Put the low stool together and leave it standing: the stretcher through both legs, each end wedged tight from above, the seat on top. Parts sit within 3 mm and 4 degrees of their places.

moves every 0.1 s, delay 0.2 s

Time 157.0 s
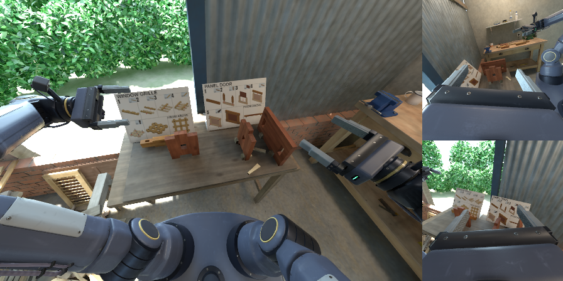C551 R570565308448507585583481552110e547541206 L440565335598507520518529406110e415537256

hold
B500497504
B499490517
B499480535
B499470551
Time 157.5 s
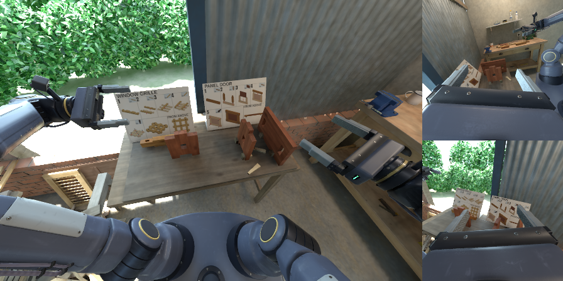C551 R571565308448507585583481552110e547541205 L440565335598507520518529406110e415537255

B499463563
B499461566
B500463564
B500469554
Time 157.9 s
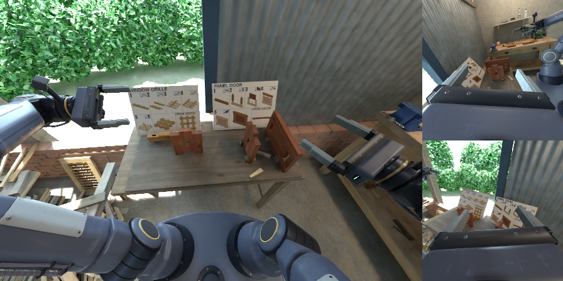C551 R571565308448507585583481552110e549541207 L440565335598507520517529406110e416537253

B499477540
B499488521
hold
hold
